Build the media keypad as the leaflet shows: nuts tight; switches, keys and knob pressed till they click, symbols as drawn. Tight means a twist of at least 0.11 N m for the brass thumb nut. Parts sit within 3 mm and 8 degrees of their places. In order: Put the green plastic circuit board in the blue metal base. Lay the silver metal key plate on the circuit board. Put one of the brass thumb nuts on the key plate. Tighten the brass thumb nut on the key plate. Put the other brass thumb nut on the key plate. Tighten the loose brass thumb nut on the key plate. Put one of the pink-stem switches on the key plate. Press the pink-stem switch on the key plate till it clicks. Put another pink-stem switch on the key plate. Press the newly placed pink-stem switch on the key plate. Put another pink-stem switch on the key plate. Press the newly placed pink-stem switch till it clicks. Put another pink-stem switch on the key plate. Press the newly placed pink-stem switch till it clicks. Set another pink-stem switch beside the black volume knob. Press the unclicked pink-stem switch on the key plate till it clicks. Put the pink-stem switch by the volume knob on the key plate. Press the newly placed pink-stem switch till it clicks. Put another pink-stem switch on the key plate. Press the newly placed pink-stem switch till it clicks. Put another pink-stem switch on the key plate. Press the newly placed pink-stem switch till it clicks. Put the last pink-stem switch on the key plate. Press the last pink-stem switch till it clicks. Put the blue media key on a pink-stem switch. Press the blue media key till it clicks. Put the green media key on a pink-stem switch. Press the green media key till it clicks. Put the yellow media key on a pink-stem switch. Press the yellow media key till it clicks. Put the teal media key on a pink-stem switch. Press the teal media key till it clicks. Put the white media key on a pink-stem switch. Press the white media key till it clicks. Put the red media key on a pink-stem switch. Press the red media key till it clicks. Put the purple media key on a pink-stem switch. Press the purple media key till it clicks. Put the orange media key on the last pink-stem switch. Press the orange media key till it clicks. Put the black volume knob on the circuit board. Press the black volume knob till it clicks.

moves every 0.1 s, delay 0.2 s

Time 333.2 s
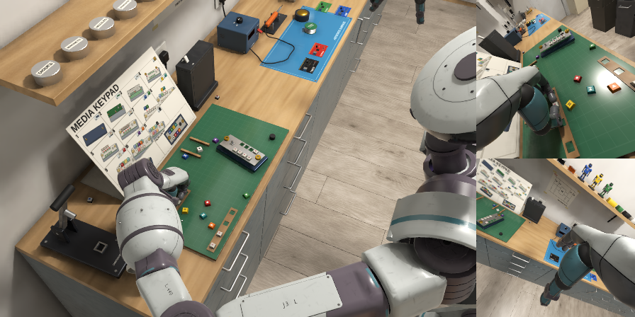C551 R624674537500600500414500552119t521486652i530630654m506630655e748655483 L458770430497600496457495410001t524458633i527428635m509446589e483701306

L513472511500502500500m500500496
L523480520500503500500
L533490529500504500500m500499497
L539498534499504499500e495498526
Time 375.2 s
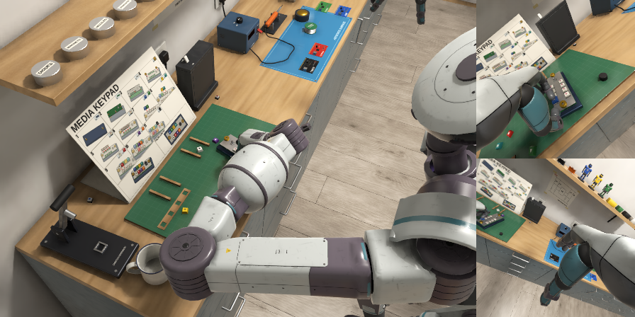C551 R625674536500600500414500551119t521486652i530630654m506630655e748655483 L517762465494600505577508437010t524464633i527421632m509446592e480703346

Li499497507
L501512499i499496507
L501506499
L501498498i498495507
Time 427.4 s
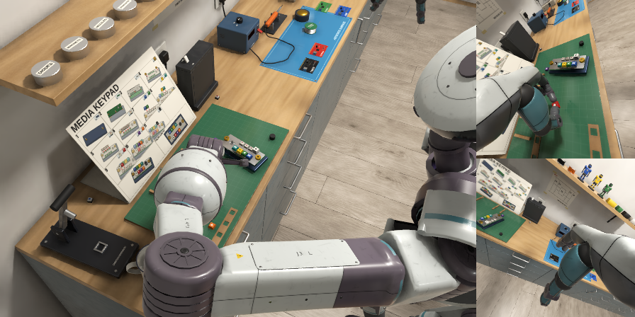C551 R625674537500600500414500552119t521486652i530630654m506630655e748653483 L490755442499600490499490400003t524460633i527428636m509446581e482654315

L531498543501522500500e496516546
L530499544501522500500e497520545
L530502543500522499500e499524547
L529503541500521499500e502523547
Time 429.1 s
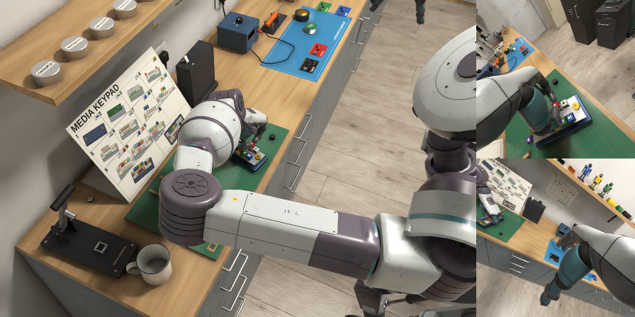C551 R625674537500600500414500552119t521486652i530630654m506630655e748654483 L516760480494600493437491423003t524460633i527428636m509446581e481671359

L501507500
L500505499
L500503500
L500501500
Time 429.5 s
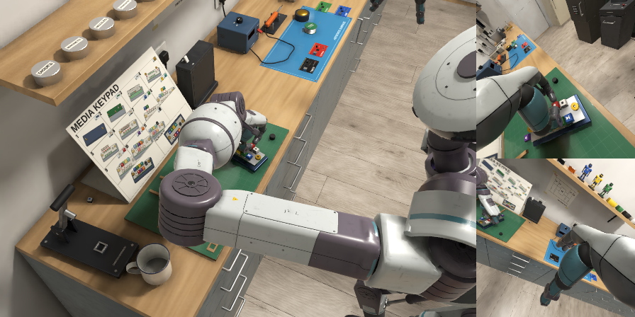C551 R625674537500600500414500552119t521486652i530630654m506630655e748654483 L516762480494600493440491420003t524460633i527428636m509446581e481671359

hold
hold
Li500503499m500499499
Lt500499500i500501500m500499500
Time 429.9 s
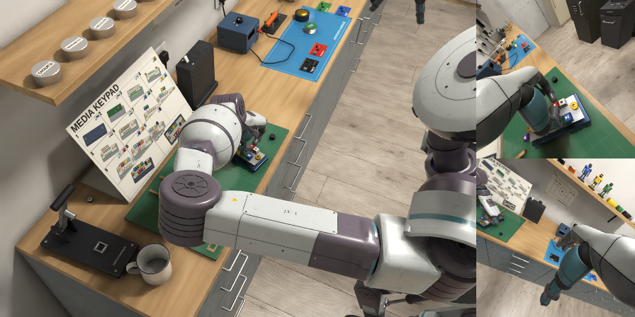C551 R625674537500600500414500552119t521486652i530630654m506630655e748654484 L516762479494600493440491420003t524460633i527428636m509446581e481672359

Lt500501500i500499500m500501500
Lm500501501
Lt500502500i500498500
Lt500502500i500498500
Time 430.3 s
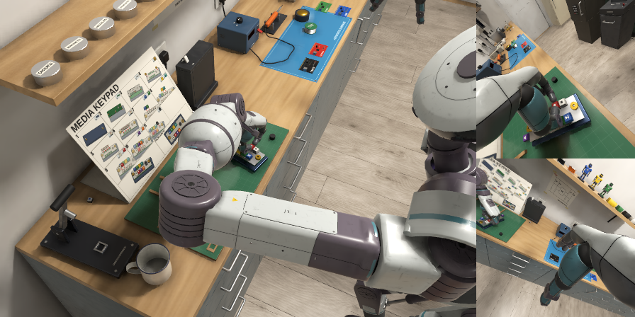C551 R625674537500600500414500552119t521486652i530630654m506630655e748654483 L516762479494600493440491420004t524461633i527428636m509445581e481672359

Lt500503500i499495500m500500502
Lt500504500i499494500m500500506
Lt500502500m500500508
Lt501500500m500500508
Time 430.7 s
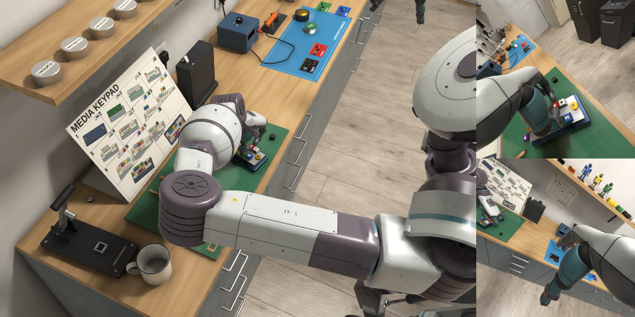C551 R625674537500600500414500552119t521486652i530630654m506630655e748654483 L516762479494600493440491420008t524463633i527424636m509446583e481672359

Lt500499500
L502495502m499500503
L503491504501501499500
L506496507502503498500
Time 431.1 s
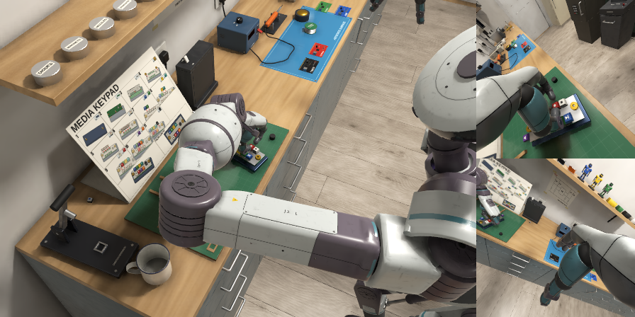C551 R625674537500600500414500552119t521486652i530630654m506630655e748654483 L516762479494600493440491420011t524464633i526420636m509446591e481672359

L507505507502503498500
L505510506502502498500
L501511503e501506504
L500515500500500500500e501505504
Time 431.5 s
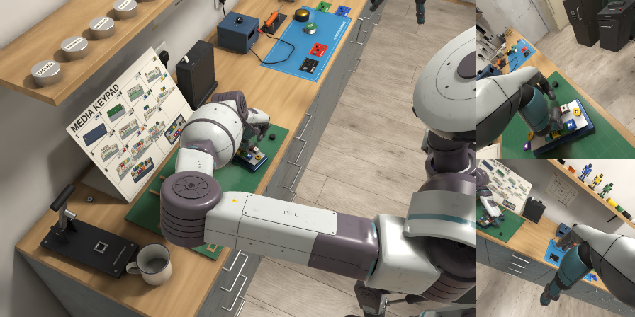C551 R625674537500600500414500552119t521486652i530630654m506630655e748654483 L519761482496600496437494422010t524464633i526420636m508446592e481674360

L500517500
hold
L501516501t500500503
hold
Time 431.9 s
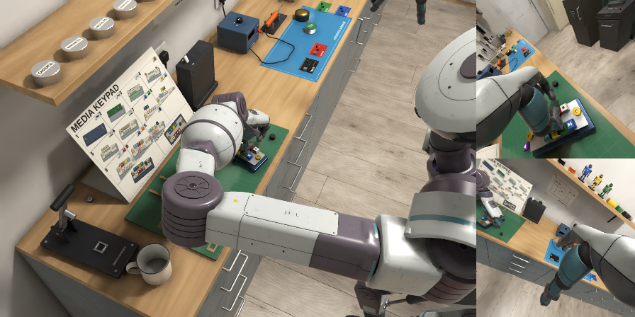C551 R625674536500600500414500551119t521486652i530630654m506630655e748653484 L518762482496600496437494422009t524463630i526420636m508446592e481675361

Lt500501504
Lt500501505
Lt500502506
L501514501i500501499
L501509501t500502504i500502499
L501502501t500500502i500503498m500500498
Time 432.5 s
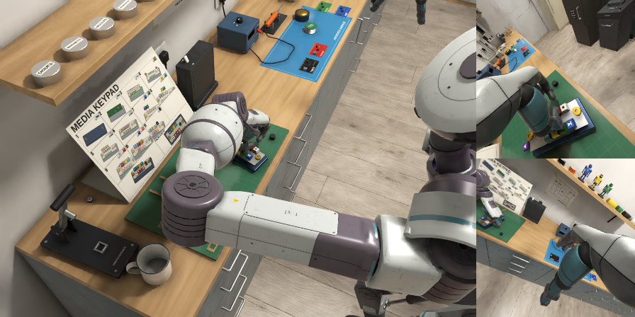C551 R625674536500600500414500551119t521486652i530630654m506630655e748654484 L518762482495600496437494422009t524463630i526420636m508446592e481675361

L500493501t501499501i501503499m501500496
L496484502t501498500e499493496
L481484507500497500500t500499501i499498501m500500502e500492499
L465490512499494500500i499497501e501498503
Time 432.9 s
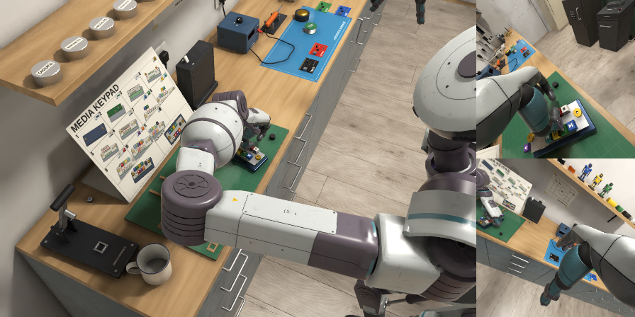C551 R625674537500600500414500552119t521486652i530630654m506630655e748654483 L519761483496600496437494423009t524464632i526423634m508446590e481674361

L455497516499492500500e502502507
L449501518499491501500e502505509
L448501519499490501500e503504514
L451503518499491502500e504505517
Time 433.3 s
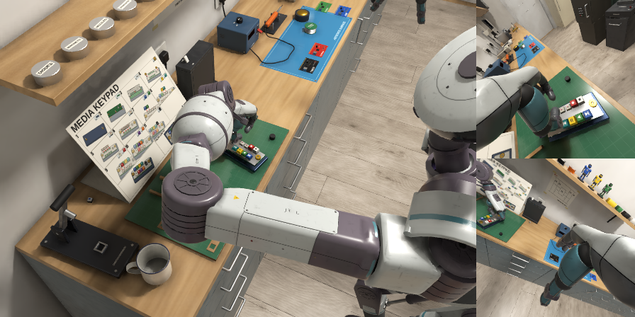C551 R625674536500600500414500552119t521486652i530630654m506630655e748654483 L506756487496600495443493418009t524463633i526421635m508446592e481673362

L461511515499493502500e504510516
L474522510499495501500e504515514
L486524505e503512508
L495517502e501508503
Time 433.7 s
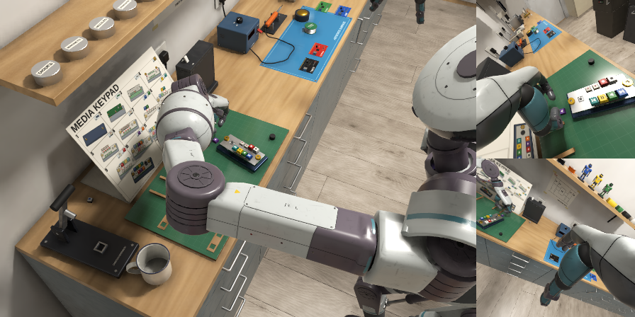C551 R625674537500600500414500552119t521486652i530630654m506630655e748654484 L486758495497600492454491412009t524463633i526421635m508446592e483676368

L501512499
hold
hold
L501501500
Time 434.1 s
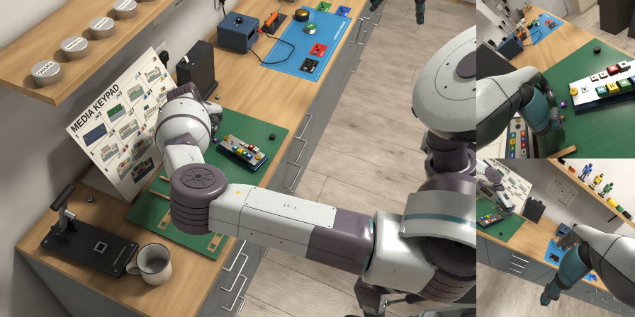C551 R624674537500600500414500551119t521486652i530630654m506630655e748654484 L482767496497600491456491411009t524463633i526421635m508446592e483682371

hold
hold
hold
hold
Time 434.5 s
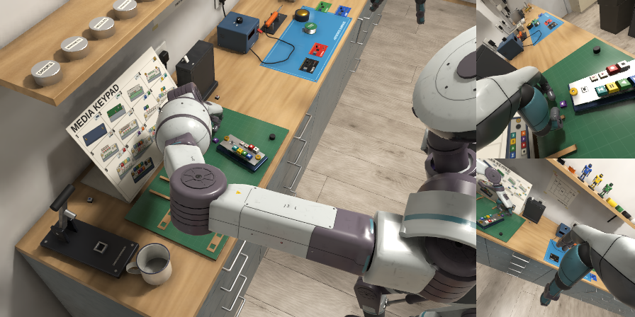C551 R625674537500600500414500552119t521486652i530630654m506630655e748654483 L482766496496600492456491411009t524463633i526421635m508446592e483681371

L505505498500501500500
L510510496500503500500
L509513496
L505512498
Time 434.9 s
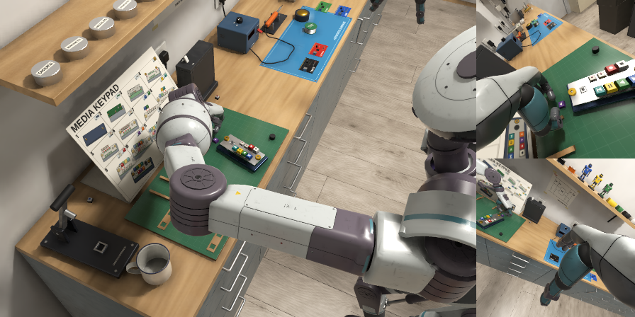C551 R625674537500600500414500552119t521486652i530630654m506630655e748654483 L484768495496600492455491411009t524463633i526421635m508446592e483681370

L503509499500501500500
hold
hold
hold
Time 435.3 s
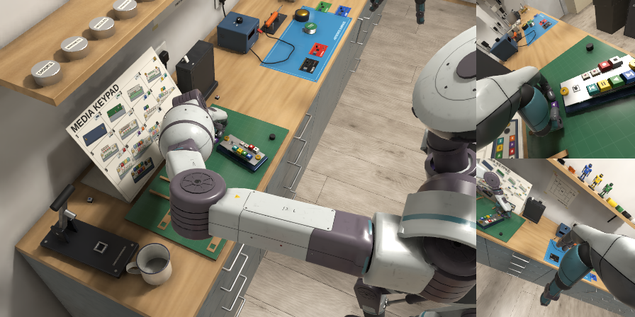C551 R625674537500600500414500552119t521486652i530630654m506630655e748654483 L486772494496600492453491412009t524463633i526421635m508446592e483684370

Lt500496500i500503500
Lt500495500i500505500
Lt500495500i501505500
Li501505500
Lt500498500i500502500
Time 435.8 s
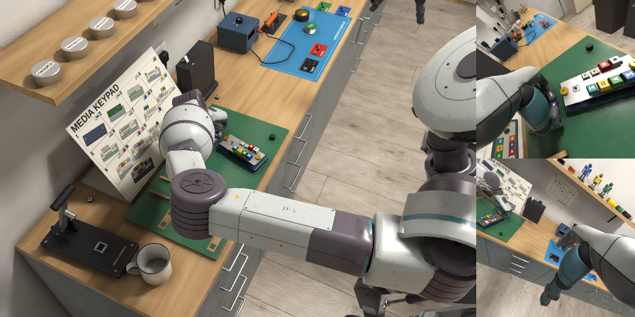C551 R625674537500600500414500552119t521486652i530630654m506630655e748654483 L486772494496600492453491412003t524459633i526424635m508446592e483684370

Lt500501499i500501499
Lt500499498i500503498m500500497
Lm500500496
Lt501497499i501504499
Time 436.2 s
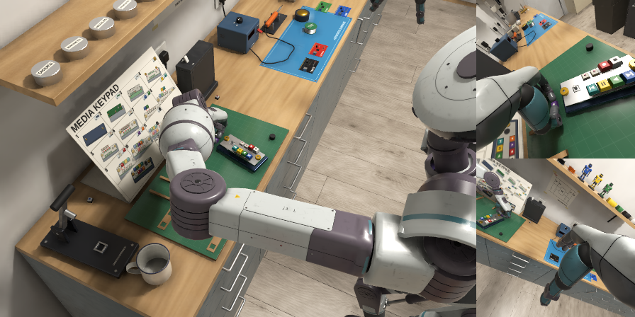C551 R625674537500600500414500552119t521486652i530630654m506630655e748654483 L486772494496600492453491412002t524458633i527425635m508446592e483684370

Lm500500496
L500498500m500500496
L500495500t500497499m500500496
L501491505500501500500m500500496
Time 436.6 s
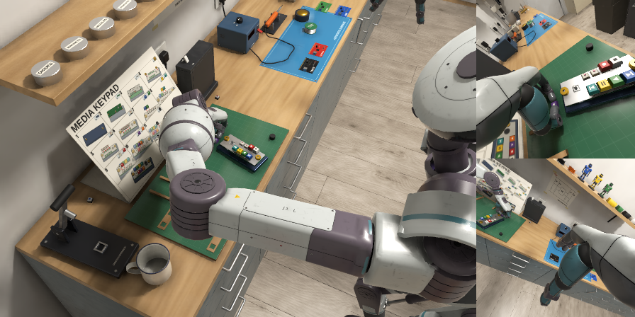C551 R625674537500600500414500552119t521486652i530630654m506630655e748654483 L486772494496600492453491412002t525459633i527426635m508446587e483684370

L503488511500502500500e504492512
L506490518500509500500m500499497
L507494522500519501500
L508501524499526500500
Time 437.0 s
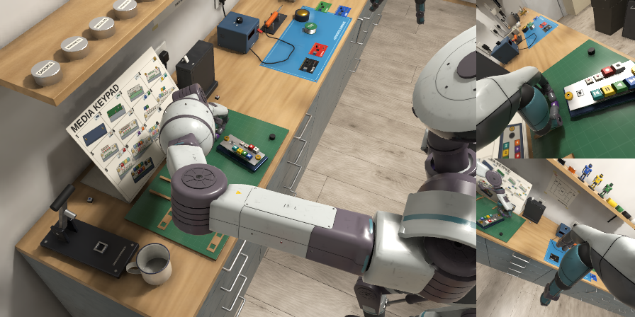C551 R624674536500600500414500552119t521486652i530630654m506630655e748654483 L486767497495600492450491414002t524459633i527426636m508446583e484683372

L507500526500529500500
L508500526500530500500
L509500526499531501500
L508503522499527501500
